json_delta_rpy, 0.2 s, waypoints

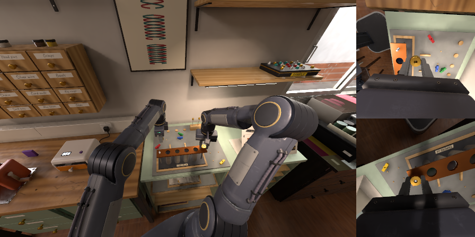R 369 -394 154, 0 0 -100, 59 81 0, 27. L 515 -186 195, 0 0 -100, 91 -41 0, 29. Base. Camera 47 -43 738, 68 -37 -63, -48 -88 0

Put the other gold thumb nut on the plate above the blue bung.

{"right": {"position": {"x": 1.3, "y": -0.8, "z": 0.7}, "rotation": {"roll": -0.1, "pitch": -0.3, "yaw": 0.0}, "grip": 0.19}, "left": {"position": {"x": -19.8, "y": 15.0, "z": 20.2}, "rotation": {"roll": 0.1, "pitch": 0.0, "yaw": 17.5}, "grip": 0.19}}
